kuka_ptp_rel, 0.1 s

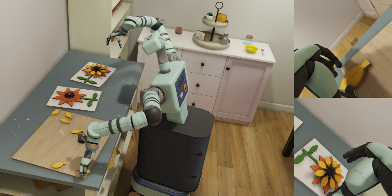R joints 146 68 -83 106 -118 108 -144, 516 -111 299, 0 0 -100, 100 0 0, 81, tips 13 -10 103, 18 89 104, 3 90 105. L joints 98 138 -108 104 -136 77 -106, 275 719 22, 0 1 -100, 14 -99 -1, 25, tips 13 -13 91, 14 -65 92, 5 -37 62. Torso joints 101. Base. Camera -250 1630 1173, 23 -80 -56, -94 -34 10

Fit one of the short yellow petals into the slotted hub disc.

L: PTP_REL {A1 -0.18, A2 -0.44, A3 -0.19, A4 0.11, A5 -0.24, A6 0.26, A7 0.64}
L: GRIP(25.1)
